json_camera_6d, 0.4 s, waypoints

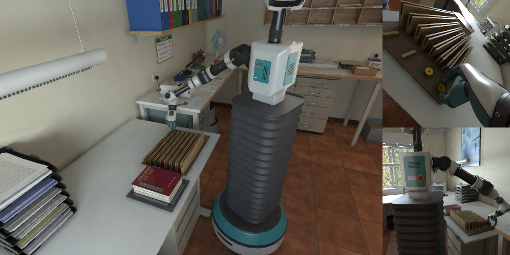R -131 4 1621, 3 86 51, -13 51 -85, 32, tips 15 23 124, 23 70 125, 6 71 125, -9 40 66, -21 39 59. Base. Camera 864, -4 -86 -51
{"arm": {"position": [-0.131, 0.004, 1.621], "rotation": [0.990, 0.039, -0.133, -0.135, 0.508, -0.851], "gripper": 0.032, "thumb": [0.015, 0.023, 0.124], "index": [0.023, 0.070, 0.125], "middle": [0.006, 0.071, 0.125], "ring": [-0.009, 0.040, 0.066], "little": [-0.021, 0.039, 0.059]}, "base": [0.000, 0.000, 0.000]}

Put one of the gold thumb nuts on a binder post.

{"arm": {"position": [-0.130, 0.016, 1.628], "rotation": [0.991, 0.031, -0.129, -0.126, 0.513, -0.849], "gripper": 0.032, "thumb": [0.015, 0.023, 0.124], "index": [0.023, 0.070, 0.125], "middle": [0.006, 0.071, 0.125], "ring": [-0.009, 0.040, 0.066], "little": [-0.021, 0.039, 0.058]}, "base": [0.000, 0.000, -0.001]}
